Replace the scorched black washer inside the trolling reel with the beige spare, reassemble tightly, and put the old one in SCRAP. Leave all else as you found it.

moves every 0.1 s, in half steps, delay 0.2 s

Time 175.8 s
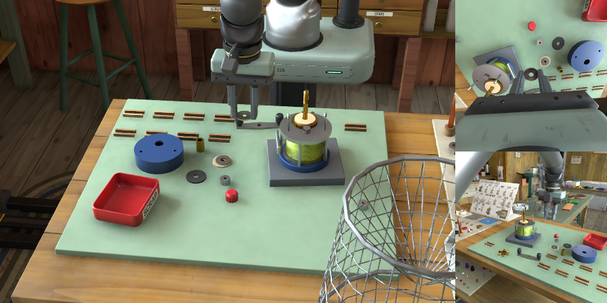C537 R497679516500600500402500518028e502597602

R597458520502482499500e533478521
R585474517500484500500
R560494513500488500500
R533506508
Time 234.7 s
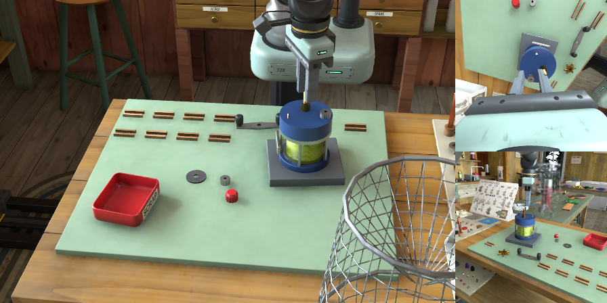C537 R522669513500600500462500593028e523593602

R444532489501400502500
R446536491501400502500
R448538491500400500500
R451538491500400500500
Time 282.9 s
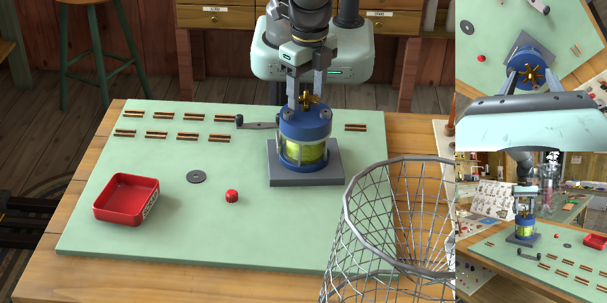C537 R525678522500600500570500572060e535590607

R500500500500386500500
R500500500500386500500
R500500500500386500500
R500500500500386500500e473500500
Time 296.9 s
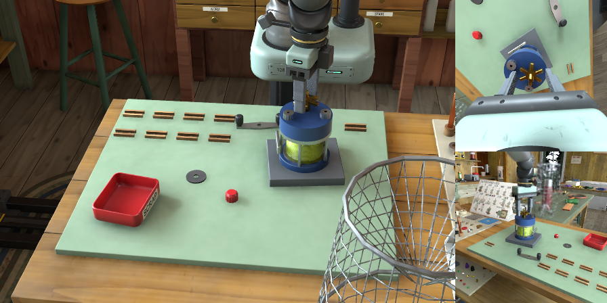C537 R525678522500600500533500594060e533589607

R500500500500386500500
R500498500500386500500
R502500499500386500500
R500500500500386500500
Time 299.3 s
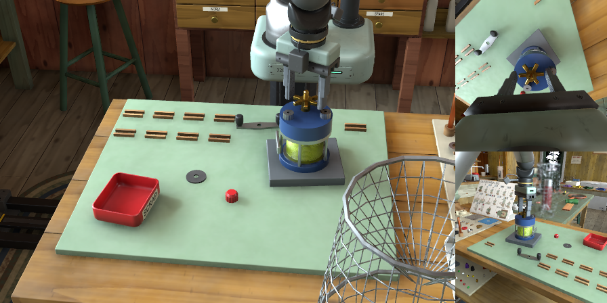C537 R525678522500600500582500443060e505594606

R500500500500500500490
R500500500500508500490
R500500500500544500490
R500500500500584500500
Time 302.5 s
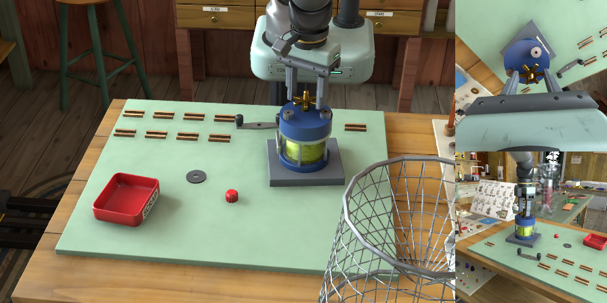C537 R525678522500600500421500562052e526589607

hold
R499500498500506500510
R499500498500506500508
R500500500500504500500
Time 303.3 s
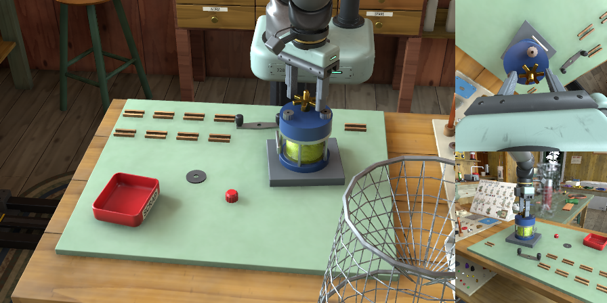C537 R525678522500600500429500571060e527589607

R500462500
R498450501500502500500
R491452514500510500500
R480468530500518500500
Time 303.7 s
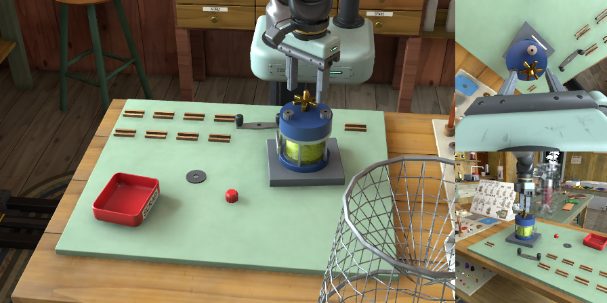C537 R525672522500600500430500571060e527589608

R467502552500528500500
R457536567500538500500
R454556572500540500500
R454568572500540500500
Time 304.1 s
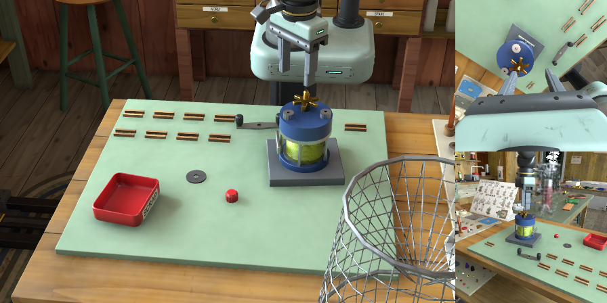C537 R519669530500600500443500582060e527585615

R454576566500540500500
R460580560500540500500
R465584553500540500500
R470584547500538500500
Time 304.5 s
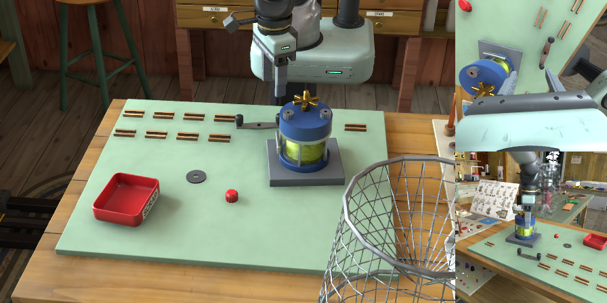C537 R509685545500600500471500596060e526582623

R481570532500532500500
R489548516500524500500
R496524505500512500500
R498508501500504500500
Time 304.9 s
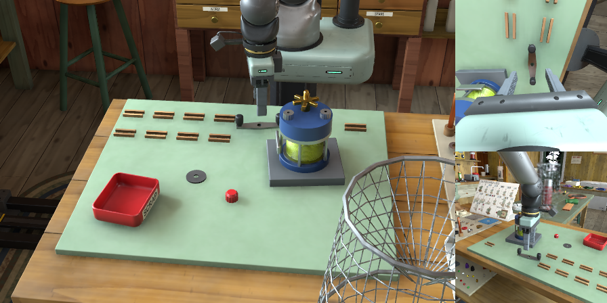C537 R504701554500600499497501600060e524583620

hold
hold
R502502499500500500473
R502504499e493500498
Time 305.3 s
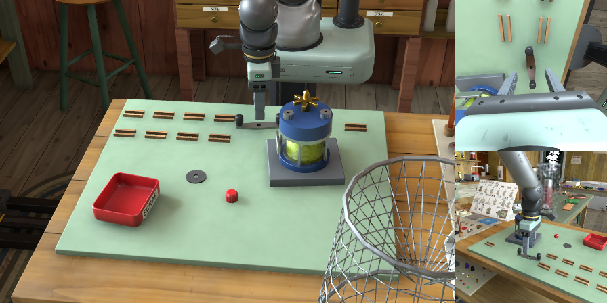C537 R503703554500600500501500600060e524584619

R500506500e492502496
R498510501
R501526502
R500540500
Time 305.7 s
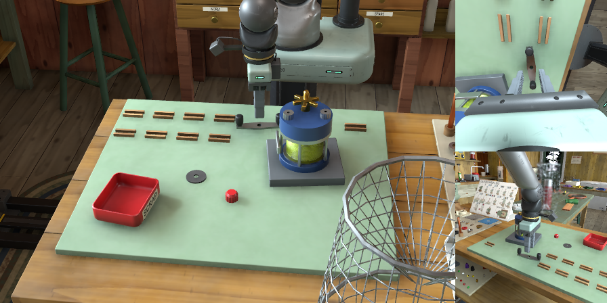C537 R503704554500600500501500600033e523584618

R500540500
R500530500
R500518500
R500510500
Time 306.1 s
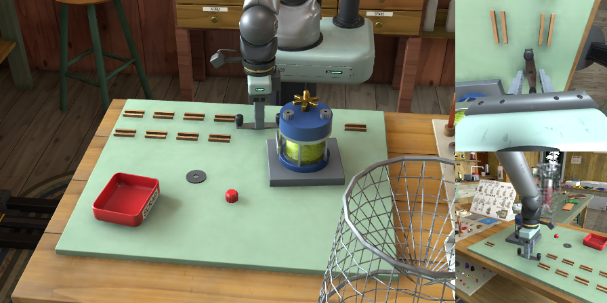C537 R504712555500600500501500600033e522586614

hold
hold
hold
R500500500500500500484
hold
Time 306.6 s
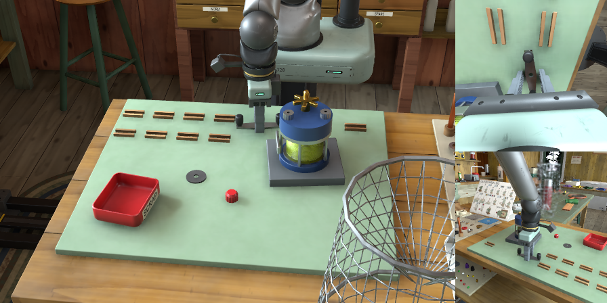C537 R504714555500600500501500600033e521587612

hold
hold
R500492500
R500476500500500500493
R502454499500500500504
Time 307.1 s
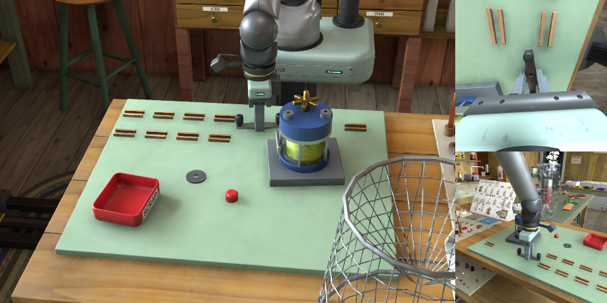C537 R504714555500600500501500600022e521587612

R502434496
R505418494
R507408490
R513406480
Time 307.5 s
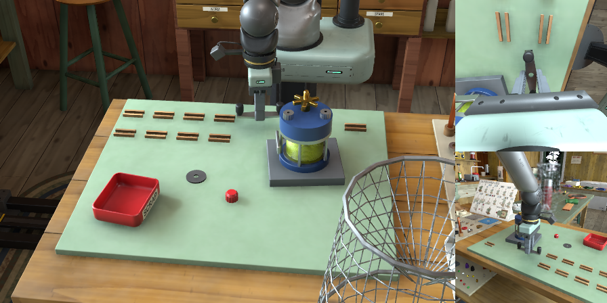C537 R504704554500600499501501600022e523584618

R517410470
R526416458
R532424449
R539436439
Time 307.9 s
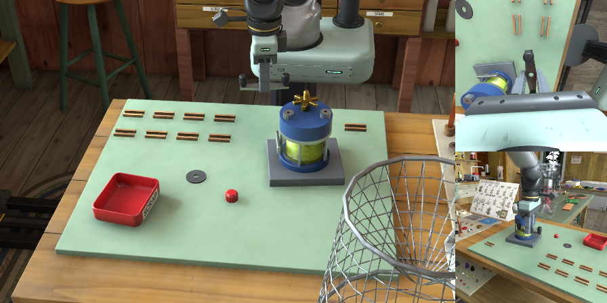C537 R507682549500600500501500600022e526580627

R546452431
R550470426
R550486423
R541500435
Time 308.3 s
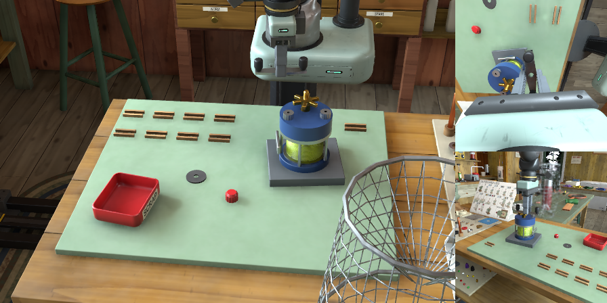C537 R515670537500600500501500600022e527582622

R529510456500500500500
R517512475
hold
hold
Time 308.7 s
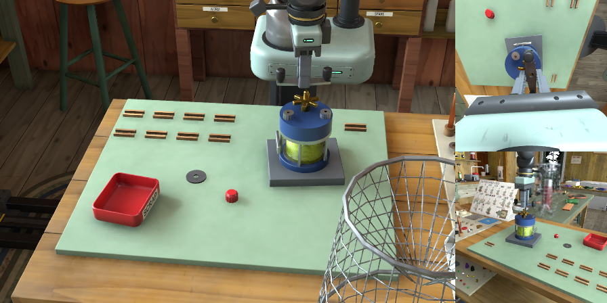C537 R524669523500600500501500600022e530587610

R500500500
hold
R500502500
R498506501
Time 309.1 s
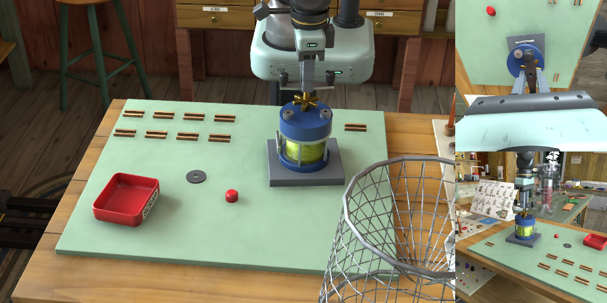C537 R525670522500600500501500600022e530588609

R498512501500498500500
R500516500
R500518500
R500520500
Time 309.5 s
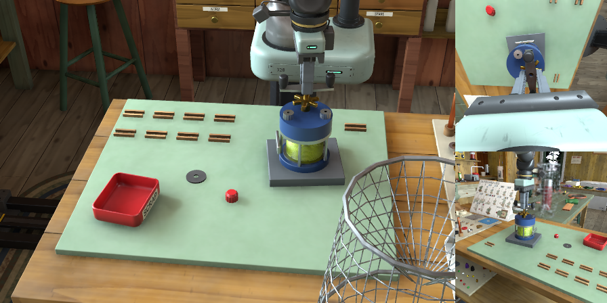C537 R525671522500600500500500600022e530588609

R500518500
R500514500
hold
R500502500
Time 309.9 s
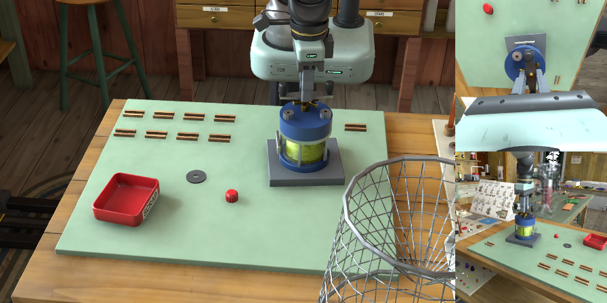C537 R525675522500600500500500600022e530589608

hold
hold
R500502500500500500510
R500502500500500500509
hold
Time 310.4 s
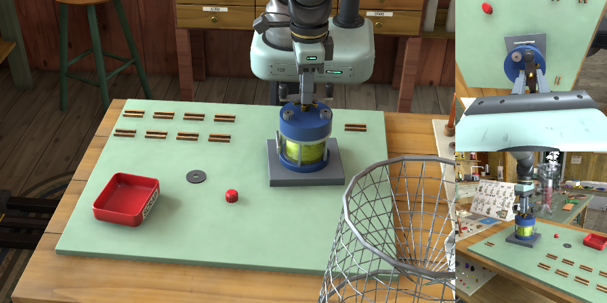C537 R525676522500600500500500600031e530589608

hold
R499494498
R499484498
R500466500
R501448502
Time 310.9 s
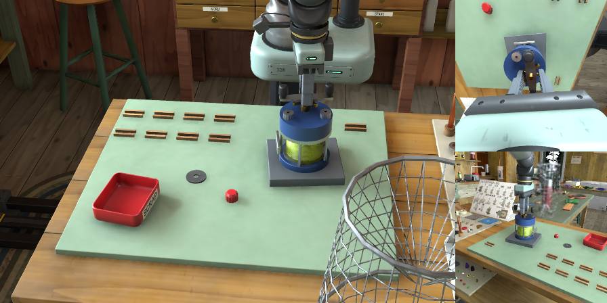C537 R525675522500600500500500600031e530589608

R496444498500488500500
R488450491500464500500
R475464479500436500500
R458480467500410500500
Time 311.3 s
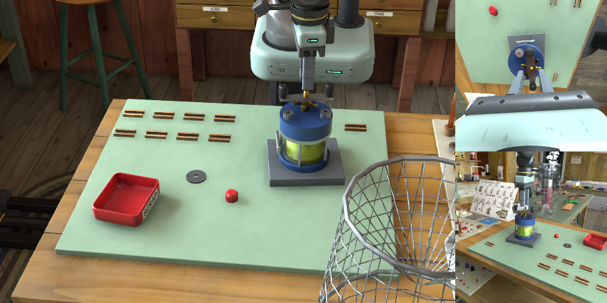C537 R524666522500600500496500600031e530587610

R446500458501398502500
R442516456501394502500
R442528456500392500500
R443538457500392500500
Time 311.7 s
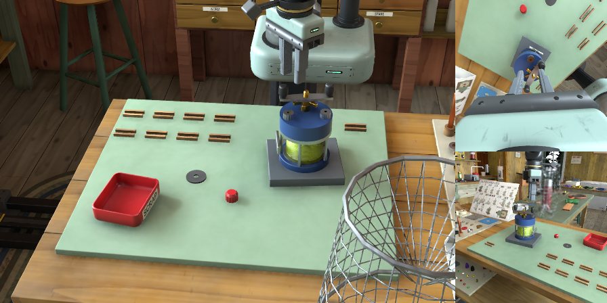C537 R514662514500600500431500573031e522593602

R447544459500392500500e447544459
R451548461500394500500
R453552463500394500500
R458558467498392501500
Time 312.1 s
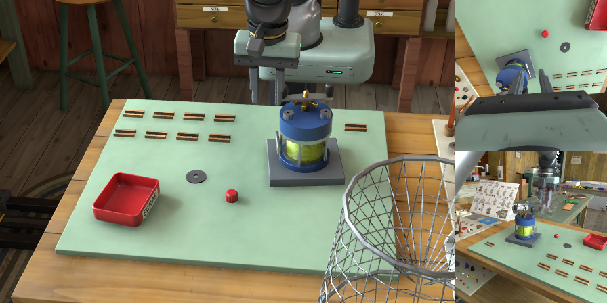C537 R504669506500600501400500509031e514600595

R460562470498392501500
R464566472500394500500
R471570474500394500500
R476572481500392500500
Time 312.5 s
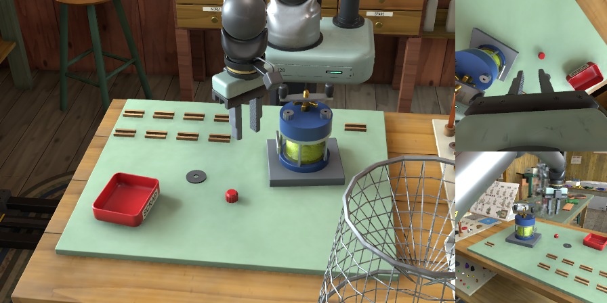C537 R494681498500600500425500434031e504611587

R480570487500392500500
R486568491500394500500
R494556495497404500500
R499540498499424498500
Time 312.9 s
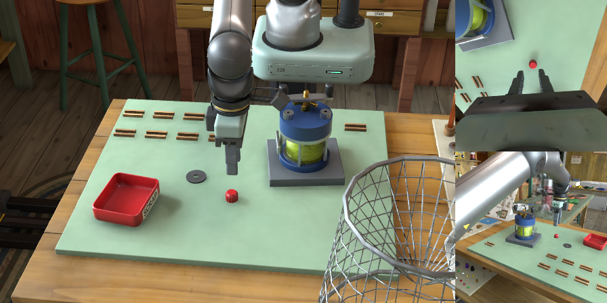C537 R488699493500600501507501400031e495624581

R499522498500450500500
R499510498500478500500
hold
hold
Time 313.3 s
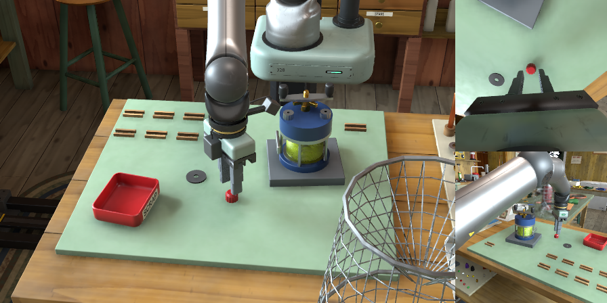C537 R487707493500600500552500415031e493627581

hold
R501506502500500500503
R501516502
R500526500
R500528500
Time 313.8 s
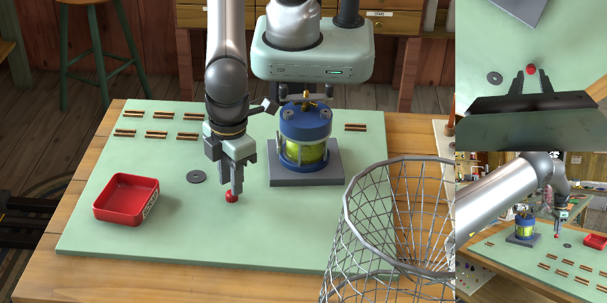C537 R487707493501600500554500416034e493627581

R501522502
R500514500
hold
hold
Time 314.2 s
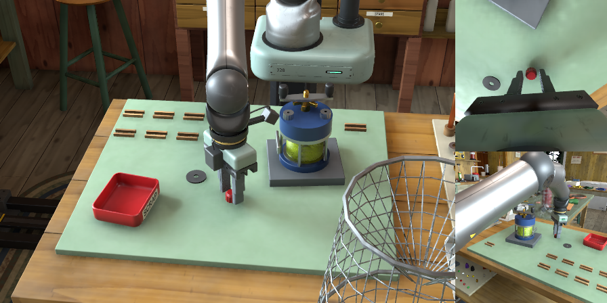C537 R488712493501600500554500416034e492629580

hold
R500500500500500500484
hold
hold
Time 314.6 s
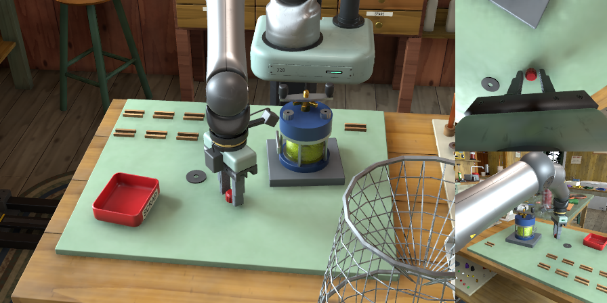C537 R488713493501600500554500416034e492629580

hold
R500492500500500500493
R500476500500500500504
R501452502498496501500
R504428502500490500500
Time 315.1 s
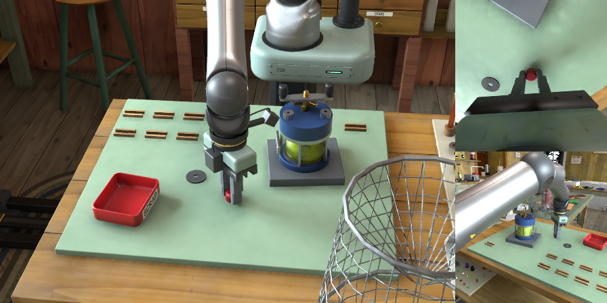C537 R487712493501600500554500416023e492628580

R510408507500482500500
R517400512500476500500
R527398523501472502500
R536402528503470500500
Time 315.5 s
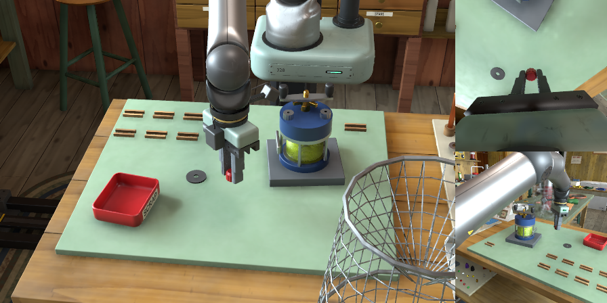C537 R489698494500600500560499420023e494623583

R549410539502470499500e509448538
R559424546500470500500
R569438553500470500500
R577450557502470499500
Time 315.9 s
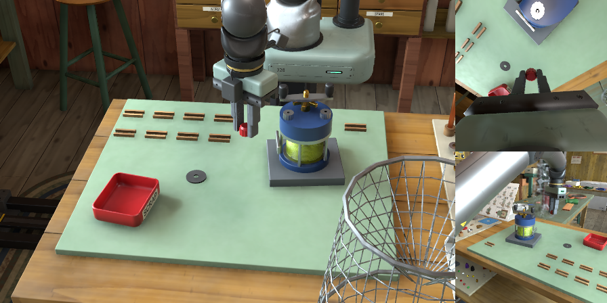C537 R497676500500600500576500436023e496611590

R578466562502472499500
R582482564502472499500
R571496555500474500500
R551508539500478500500
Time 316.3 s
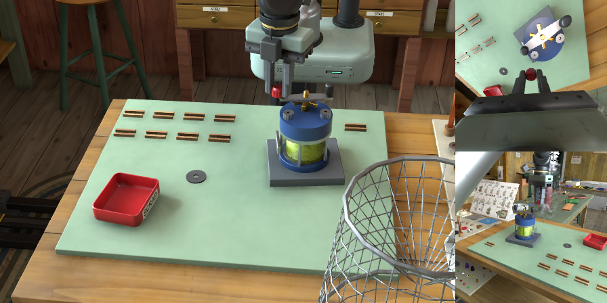C537 R515665514500600500590500457023e502596605

R528510521502486499500
R510506507
hold
hold
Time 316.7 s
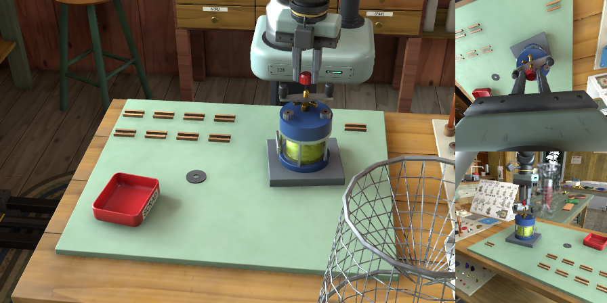C537 R525666522500600500595500470023e504593608

R500518500500484500500
R500534500500472500500
R500530500500480500500
R500518500
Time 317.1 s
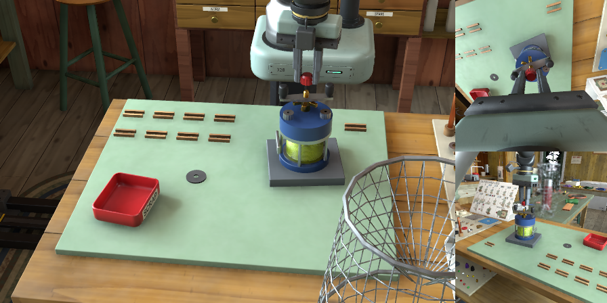C537 R525667522500600500597500475023e503593608

R500514500
R499512498
R500506500
hold
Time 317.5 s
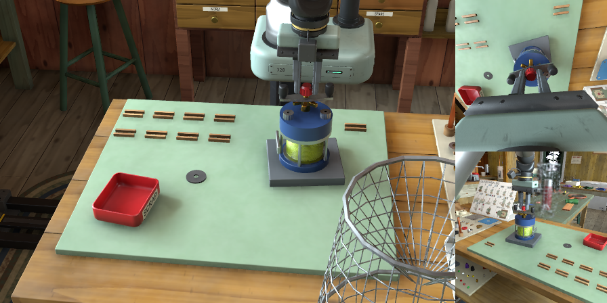C537 R525673522500600500599500483023e502594607

hold
R500504500500544500490
R500504500500588500500
R500504500500604500500
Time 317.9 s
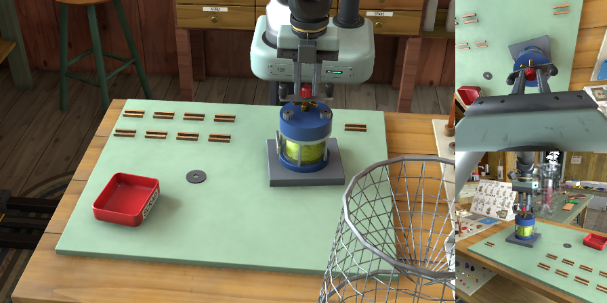C537 R525673522500600500598500479023e502594607

R500504500500606500500
R500504500500608500500
R500504500500608500500
R500504500500606500500
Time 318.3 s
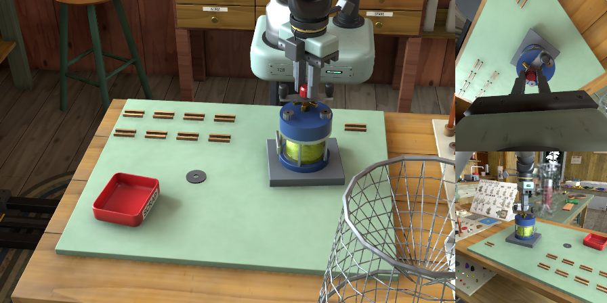C537 R525673522500600500555500416022e508592608

R500504500500606500500
R500504500500608500500
R502504499500608500500
R502504499500606500500
